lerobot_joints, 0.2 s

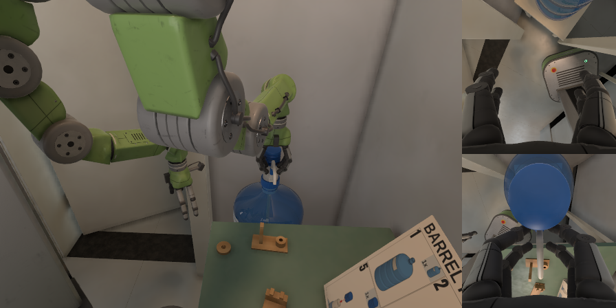R joints -21 13 33 44 143 112 -145, 534 -29 124, -3 -2 -100, 63 -77 0, 24, tips 18 -20 146, 18 20 147, -18 20 147, -18 -20 147. L joints 0 -29 33 69 155 86 -134, 329 198 -24, 0 0 -100, -32 -95 0, 126, tips 18 74 147, 18 -74 147, -18 -74 147, -18 74 147. Torso joints 839. Base. Camera -75 -430 636, 61 58 -54, 69 -73 -1
{"right_j1.pos": -20.7, "right_j2.pos": 13.3, "right_j3.pos": 32.8, "right_j4.pos": 44.1, "right_j5.pos": 142.6, "right_j6.pos": 112.3, "right_j7.pos": -145.3, "right_grip.pos": 19, "right_thumb_x.pos": 18.3, "right_thumb_y.pos": -19.8, "right_thumb_z.pos": 146.4, "right_index_x.pos": 18.4, "right_index_y.pos": 20.5, "right_index_z.pos": 146.8, "right_middle_x.pos": -18.4, "right_middle_y.pos": 19.5, "right_middle_z.pos": 146.6, "right_ring_x.pos": -18.4, "right_ring_y.pos": -19.9, "right_ring_z.pos": 146.7, "left_j1.pos": 0.2, "left_j2.pos": -28.7, "left_j3.pos": 32.8, "left_j4.pos": 68.7, "left_j5.pos": 155.0, "left_j6.pos": 86.4, "left_j7.pos": -134.1, "left_grip.pos": 100, "left_thumb_x.pos": 18.4, "left_thumb_y.pos": 74.0, "left_thumb_z.pos": 146.6, "left_index_x.pos": 18.4, "left_index_y.pos": -74.1, "left_index_z.pos": 146.5, "left_middle_x.pos": -18.4, "left_middle_y.pos": -74.1, "left_middle_z.pos": 146.5, "left_ring_x.pos": -18.4, "left_ring_y.pos": 74.1, "left_ring_z.pos": 146.5, "t1.pos": 839.0, "forward.pos": 0.0, "left.pos": 0.0, "turn_left.pos": 0.0}

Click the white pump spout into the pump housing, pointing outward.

{"right_j1.pos": -20.7, "right_j2.pos": 11.1, "right_j3.pos": 37.2, "right_j4.pos": 45.5, "right_j5.pos": 139.8, "right_j6.pos": 117.5, "right_j7.pos": -148.2, "right_grip.pos": 33, "right_thumb_x.pos": 18.3, "right_thumb_y.pos": -31.8, "right_thumb_z.pos": 146.4, "right_index_x.pos": 18.4, "right_index_y.pos": 31.5, "right_index_z.pos": 146.8, "right_middle_x.pos": -18.4, "right_middle_y.pos": 31.5, "right_middle_z.pos": 146.6, "right_ring_x.pos": -18.4, "right_ring_y.pos": -30.9, "right_ring_z.pos": 146.7, "left_j1.pos": 0.2, "left_j2.pos": -28.8, "left_j3.pos": 32.8, "left_j4.pos": 68.7, "left_j5.pos": 155.0, "left_j6.pos": 86.4, "left_j7.pos": -134.1, "left_grip.pos": 100, "left_thumb_x.pos": 18.4, "left_thumb_y.pos": 74.0, "left_thumb_z.pos": 146.6, "left_index_x.pos": 18.4, "left_index_y.pos": -74.1, "left_index_z.pos": 146.5, "left_middle_x.pos": -18.4, "left_middle_y.pos": -74.1, "left_middle_z.pos": 146.5, "left_ring_x.pos": -18.4, "left_ring_y.pos": 74.1, "left_ring_z.pos": 146.5, "t1.pos": 839.0, "forward.pos": 0.1, "left.pos": 0.1, "turn_left.pos": 0.0}
